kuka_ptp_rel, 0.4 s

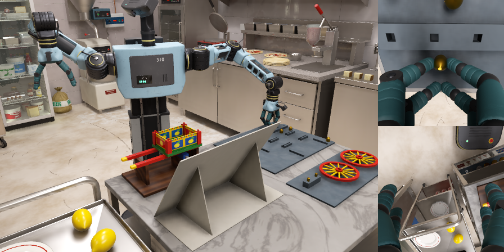R joints 44 132 -19 124 -48 97 104, 262 -393 365, 0 0 -100, 0 100 0, 112, tips 19 -66 131, 19 66 131, -19 66 131, -19 -66 131. L joints 85 130 -113 105 -94 66 -93, 136 598 29, -4 -2 -100, 37 -93 0, 13, tips 19 14 131, 19 -16 131, -19 -6 129, -19 7 129. Torso joints 715. Base. Camera 1523 -227 645, -90 25 -37, 28 96 -2

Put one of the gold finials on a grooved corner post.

R: PTP_REL {A1 0.07, A2 -0.08, A3 -0.37, A4 0.34, A5 -0.25, A6 -0.36, A7 0.10}
L: PTP_REL {A1 -0.71, A2 1.36, A3 10.47, A4 12.83, A5 0.37, A6 10.40, A7 1.09}
L: GRIP(0.0)
L: SET_thumb({thumb_x 0.0, thumb_y -2.7, thumb_z -1.3})
L: SET_index({index_x 0.0, index_y 4.1, index_z -2.3})
L: SET_middle({middle_x 0.0, middle_y 3.6, middle_z -1.7})
L: SET_ring({ring_x 0.0, ring_y -4.0, ring_z -1.6})
SET_torso({t1 2.5})
